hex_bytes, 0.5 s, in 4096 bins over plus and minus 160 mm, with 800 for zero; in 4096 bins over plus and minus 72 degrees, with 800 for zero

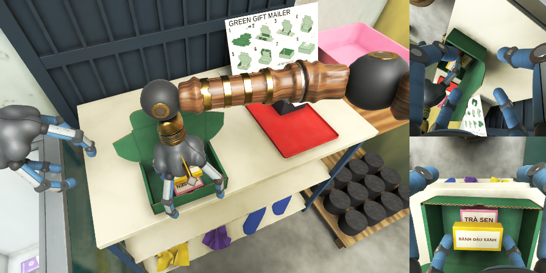R -43 612 313, 16 97 -17, -90 21 38, 159, tips 0 -89 179, 89 0 179, -6 89 179, -88 4 180. L -316 484 313, 45 88 13, -88 47 -12, 90, tips 0 55 179, 55 0 179, 0 -55 179, -55 0 179. Base. Camera 1530, 0 78 62, 100 0 0

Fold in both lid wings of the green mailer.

8327B07487FA80080049780089780176A80080184A77F8008687D37F37D87DB81C800800800A3A80076C801767800802809891801886800801800800800
